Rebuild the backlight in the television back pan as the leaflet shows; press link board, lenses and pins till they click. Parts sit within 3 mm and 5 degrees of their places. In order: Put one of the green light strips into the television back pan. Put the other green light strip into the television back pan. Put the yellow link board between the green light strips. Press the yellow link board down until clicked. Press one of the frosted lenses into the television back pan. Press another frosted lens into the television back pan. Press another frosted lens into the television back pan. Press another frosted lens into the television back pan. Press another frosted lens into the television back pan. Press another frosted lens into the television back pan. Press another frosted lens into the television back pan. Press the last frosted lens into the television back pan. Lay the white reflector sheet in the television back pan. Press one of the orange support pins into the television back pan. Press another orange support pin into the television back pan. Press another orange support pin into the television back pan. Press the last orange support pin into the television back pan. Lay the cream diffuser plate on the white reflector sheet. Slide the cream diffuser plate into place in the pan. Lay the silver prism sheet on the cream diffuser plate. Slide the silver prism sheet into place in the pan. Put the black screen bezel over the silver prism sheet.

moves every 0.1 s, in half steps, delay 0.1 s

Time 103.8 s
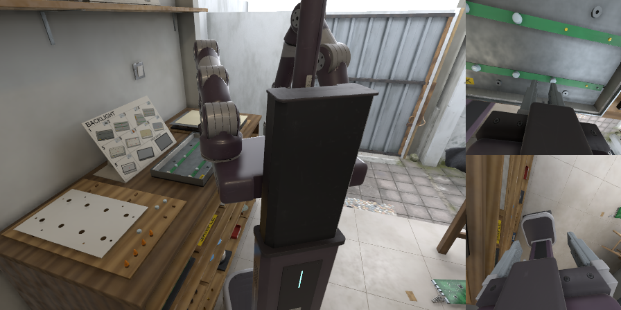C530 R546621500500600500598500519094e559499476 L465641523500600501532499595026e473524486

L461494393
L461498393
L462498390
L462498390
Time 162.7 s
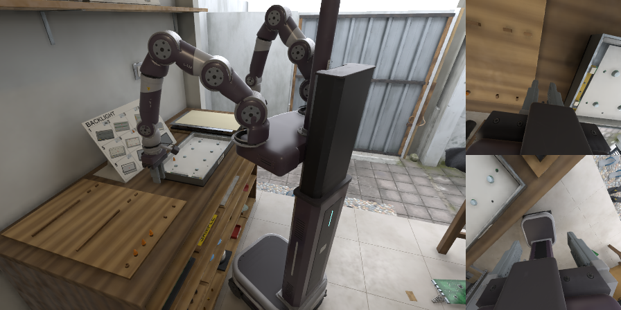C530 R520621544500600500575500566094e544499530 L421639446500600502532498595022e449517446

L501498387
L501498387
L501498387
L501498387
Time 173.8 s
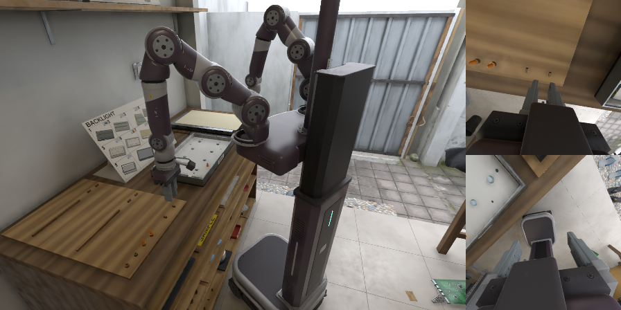C530 R520622544500600500575500566094e543499530 L439639419500600498531502595022e453513424

L466498395
L467500399
L469500403
L471506411
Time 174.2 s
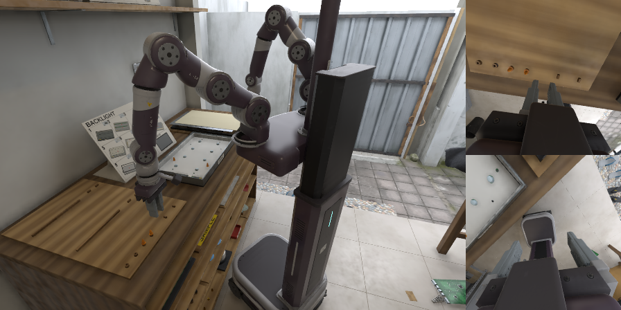C530 R520621544499600500575500566094e544499530 L431638399500600501531500595022e456517412

L475510422
L482520443
L490526465
L497520486
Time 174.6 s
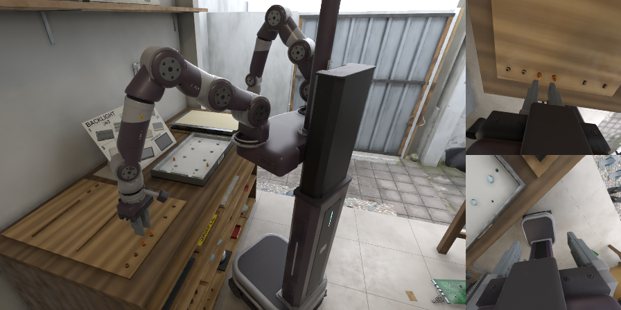C530 R520621544499600500575500566094e544499530 L426641383500600500531500595022e456524403

hold
hold
L503498501
hold
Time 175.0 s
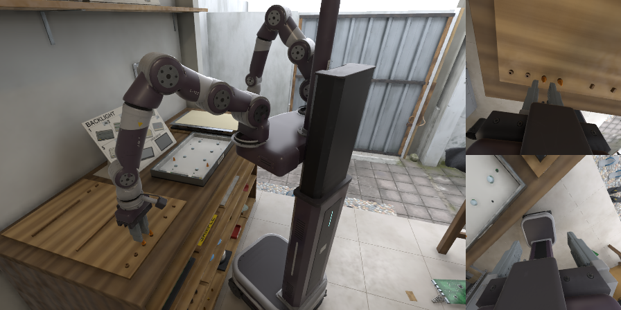C530 R520621544499600500575500566094e544499530 L425643381500600500531501595022e455526402

hold
L501514502502500499500
L501528504
L501534502
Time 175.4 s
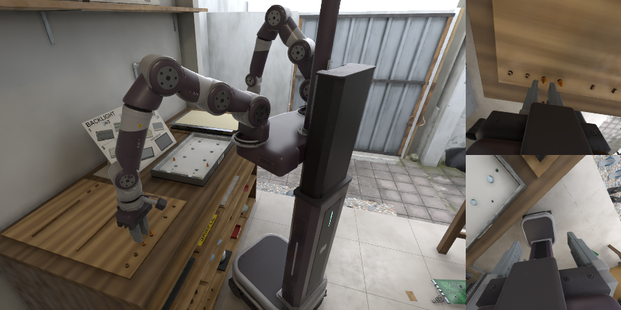C530 R520621544499600500575500566094e544499530 L425646381500600500531500595022e454527402

L501526502501502502500
L503514501
hold
hold
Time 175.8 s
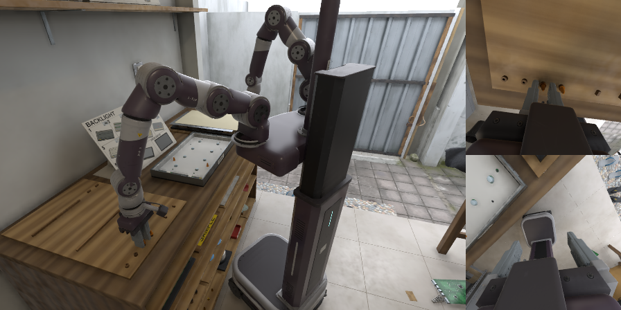C530 R520621544500600500575500566094e544499530 L425651381500600501532499595022e453532400

hold
L500498500500500500478
hold
hold
L503498501
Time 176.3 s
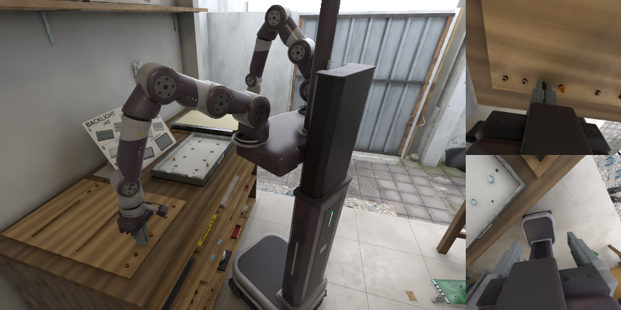C530 R520621544500600500575500566094e544499530 L425650381500600501532499595007e453532400

L503486501
L503466501
L503450514
L506442540
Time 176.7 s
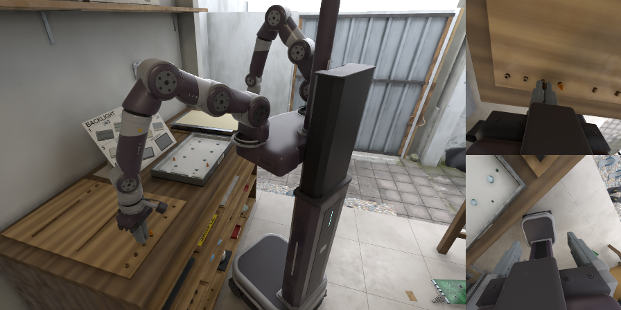C530 R520621544500600500575500566094e544499530 L425646381499600501532500595007e454529401

L507450569
L509468594
L509484607
L511492611
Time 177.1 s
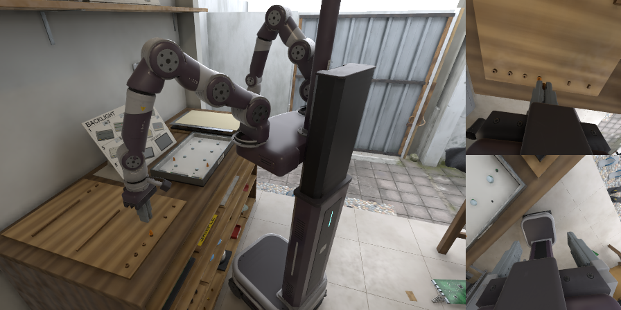C530 R521621544500600500575500566094e544499530 L426638397499600500532500595007e455519410

L511494611
L513494612
L511492611500500500500
L511492611
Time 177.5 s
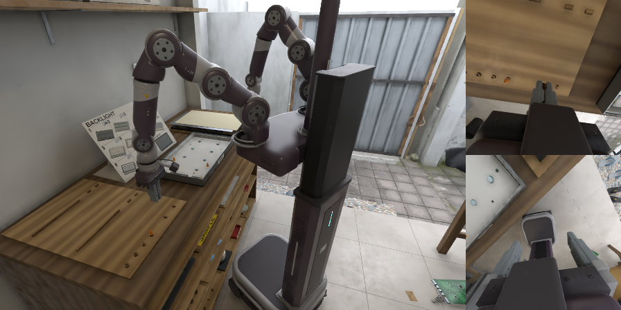C530 R520621544500600500575500566094e544499530 L428637419499600500532500595007e452514424

L511494612
L511494612
L511494611
L511494611
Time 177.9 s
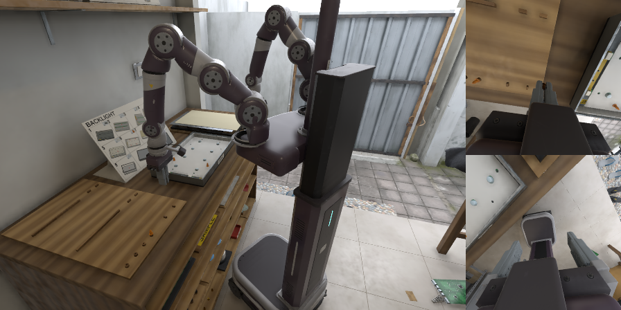C530 R520621544500600500575500566094e544499530 L429636442499600499532501595007e451512441

L511494611
L509494611
L509494611
L511494611
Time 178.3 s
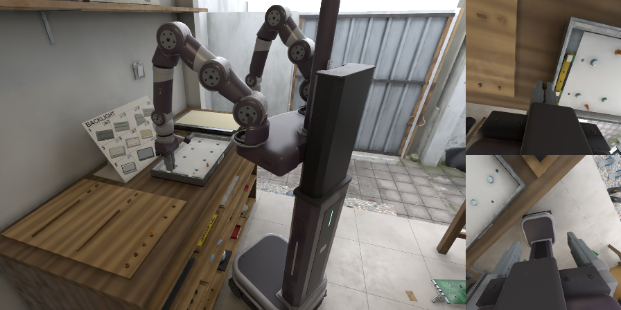C530 R520621544500600500575500566094e544499530 L431635465499600499532501595007e453511457

L511492611
L510492613
L510494613
L509496611
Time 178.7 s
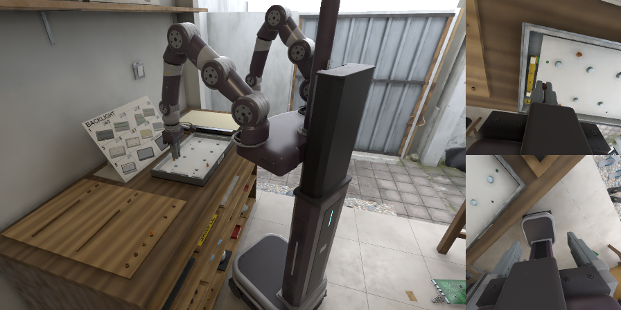C530 R520621544500600500575500566094e544499530 L432633488499600500532501595007e458512472

L509494611
L510494613
L509494611
L511496611
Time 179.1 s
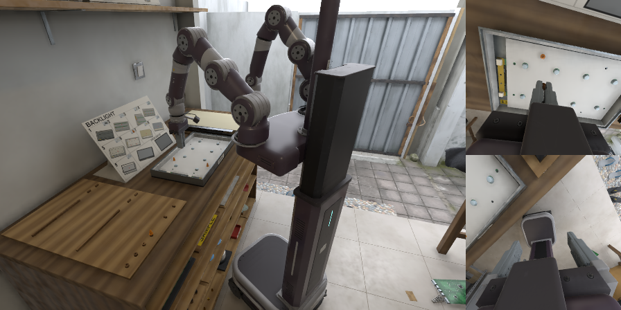C530 R520621544500600500575500566094e544499530 L434632511499600500532501595007e463516485

L509494611
L510494613
L510498609
L508504603501500502500
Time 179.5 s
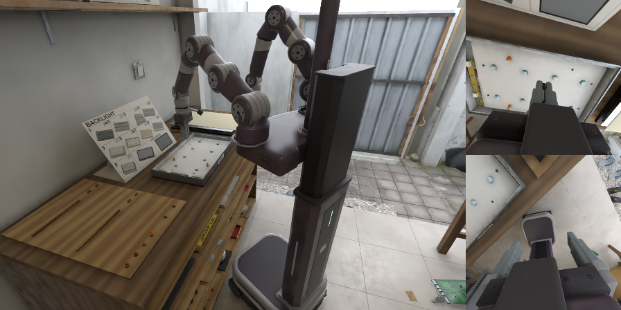C530 R520621544499600500575500566094e544499530 L435631534499600500532500595007e467523496

L507516588
L505528570
L504538547
L502540523
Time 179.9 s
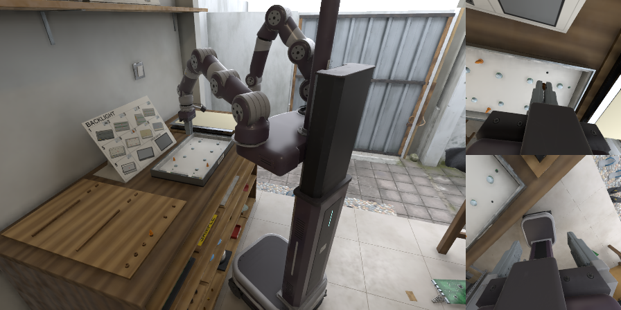C530 R521621544499600500575500566094e544499530 L437635551499600499532501595007e469535505

L502532506
hold
L502502499
hold
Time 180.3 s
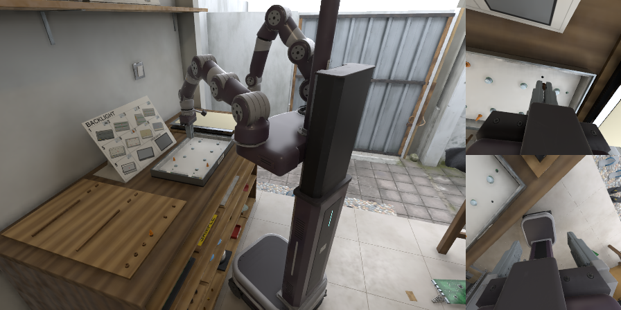C530 R521621544499600500575500566094e544499530 L437641553499600500532500595007e469541507

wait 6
L501498497
hold
hold
hold
L501514496
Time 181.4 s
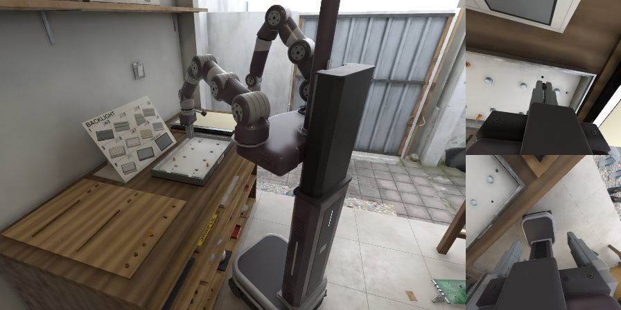C530 R521621544499600500575500566094e544499530 L437641553499600500532500595007e469541507

L498530494
L498534494
L499526496
L501520497
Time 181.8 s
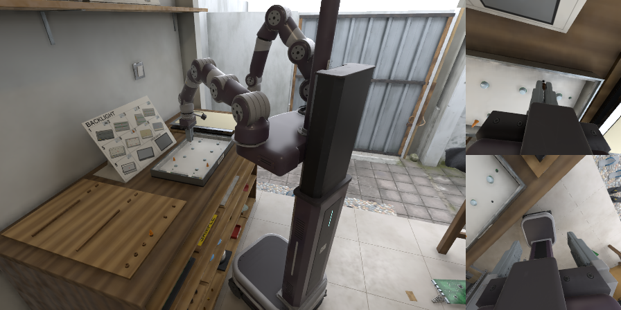C530 R520622544499600500575500566094e544499530 L436646552499600500532501595007e468545508

L504516499
L504514499
L501514497
L501516497
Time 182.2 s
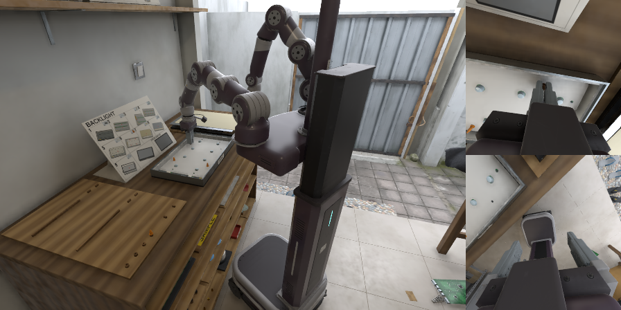C530 R521621544499600500575500566094e544499530 L436649552498600500532500595007e467547508

L501520497
L501518497
hold
hold
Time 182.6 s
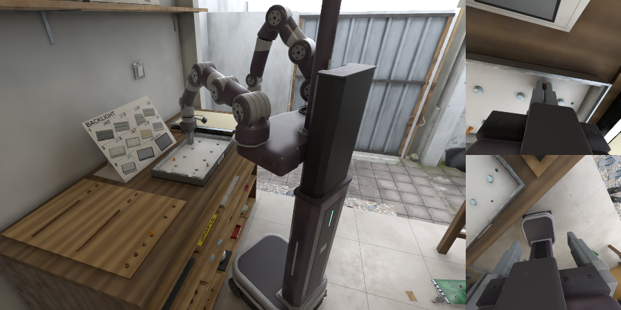C530 R521621544499600500575500566094e544499530 L436650552498600500532500595007e467549508

L501508497
L501504497500500500515
hold
hold
hold
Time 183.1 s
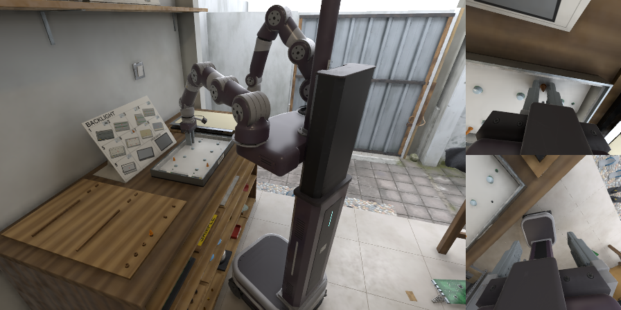C530 R521622544499600500575500566094e544499530 L436651552499600500532500595020e467549508

L501492497
L501474497
L502452499
L502434499
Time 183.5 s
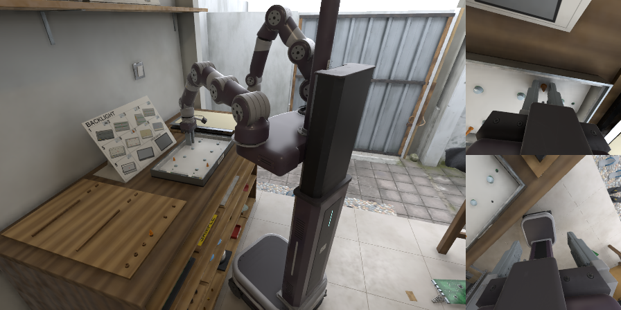C530 R521621544499600500575500566094e544499530 L436651552498600500532500595022e467547508

L502428499
L501438497
L501456497
L501478497
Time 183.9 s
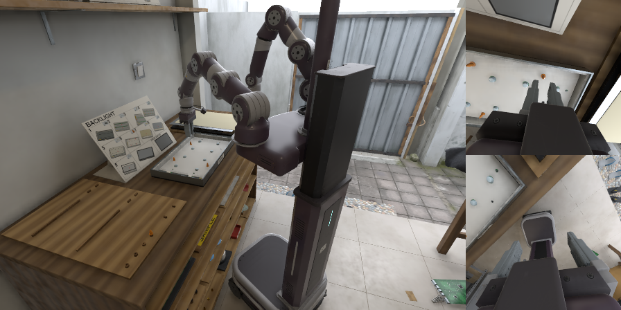C530 R521621544499600500575500566094e544499530 L436636552498600501532500595022e469537506

hold
hold
hold
B500500501
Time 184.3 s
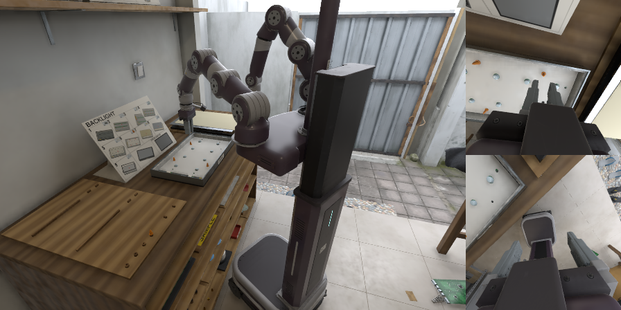C530 R520621544499600500575500566094e544499530 L436634552498600500532500595022e469536505

B500501508
B500501520
L501498497 B499502535
B498503549
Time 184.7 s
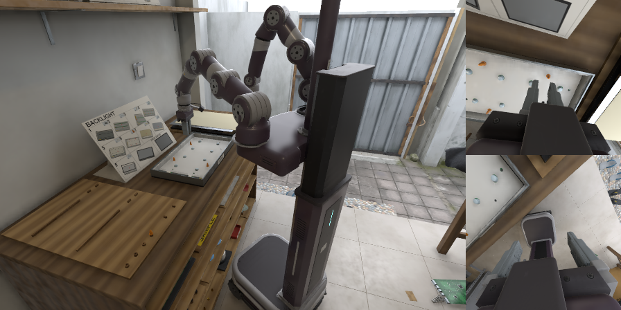C530 R518622543499600500573500568094e542499529 L434634549498600500529500596022e468536503

B498504561
B498505569
B498505574
B498505576
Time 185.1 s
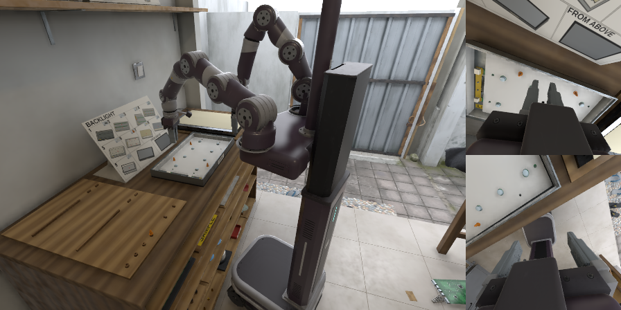C530 R503621532499600500559500581094e531499524 L419634522498600500511500599022e462535486

B498505576
B498505571
B498504563
B499503552
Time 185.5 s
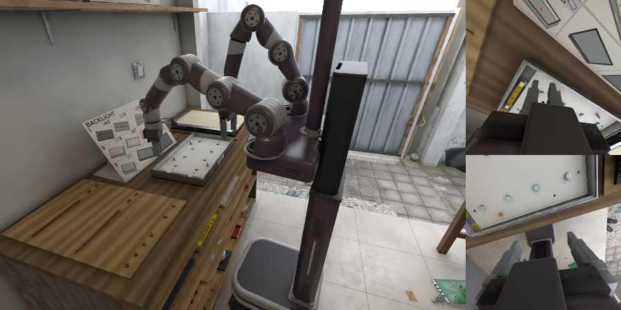C530 R490622519500600500543500590094e517499515 L410634493499600500492500600022e459535463

L503498501500500500500 B499503540
B500502526
hold
hold
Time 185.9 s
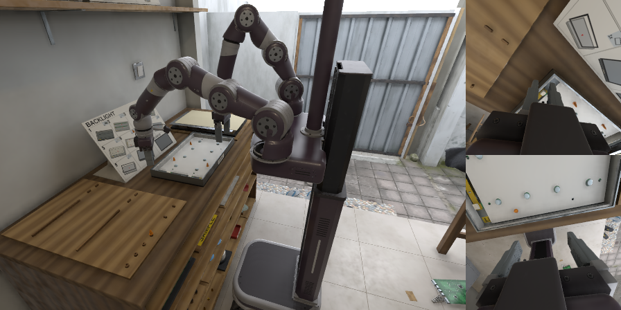C530 R483621509500600500531500595094e511499509 L407634473499600500479500598022e459536450

hold
hold
hold
hold
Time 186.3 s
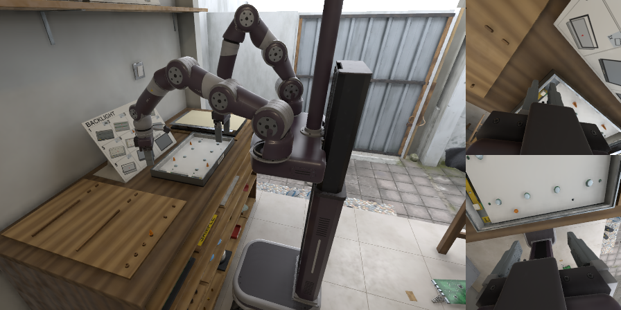C530 R483621509499600500531500595094e511499509 L407634474499600500479500598022e459536450

R517498524500506500500 L510500473500504500500
R531498553500510500500 L516502444500510500500
R545498575500516500500 L524502417500516500500
R554500589500518500500 L528502404500518500500
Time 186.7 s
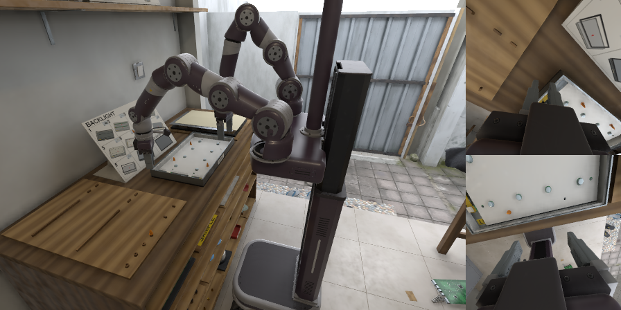C530 R487621516499600499536501593094e512498512 L409634466499600500484500599022e459533447

R559500596500520500500e536500562 L531504394500518500500e498480469
R559500598502520499500 L528504393500518500500e499472441
R560498600502520499500 L530504392499520498500
R558498601502520499500 L530502392499520498500
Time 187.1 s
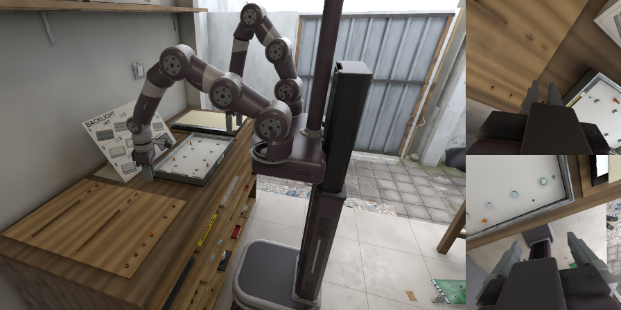C530 R499621536499600499549502587094e519498525 L414635445498600500498500600022e459526436

R560500600504522499500 L530506392499520498500
R560500600503520497500 L528504393500520500500
R557498597501520497500 L528504393498520501500
R553498592502518499500 L530506392497518499500
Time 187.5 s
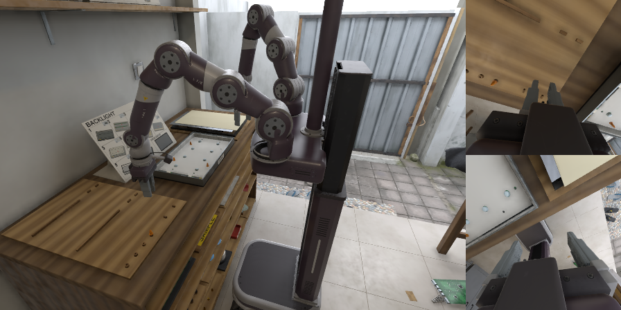C530 R510622557499600499561502579094e526498538 L420637422499600501512499599022e459521422

R544498572504514499500 L528506393497518499500
R532500550503510497500 L528506397500518500500
R517498526503506497500 L524510405500518500500
R508498510 L521516419497514499500
